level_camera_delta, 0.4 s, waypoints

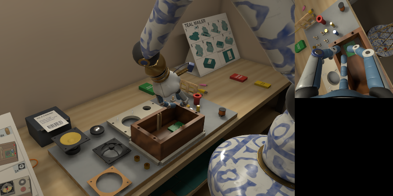R 103 437 755, 42 82 38, -17 48 -86, 21, tips 0 -19 146, 16 9 146, -16 9 147. Base. Camera 584, 0 49 87, 100 0 0

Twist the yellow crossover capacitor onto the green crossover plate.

R521507527507553540501t500500501i500500500m499500500 B500500500
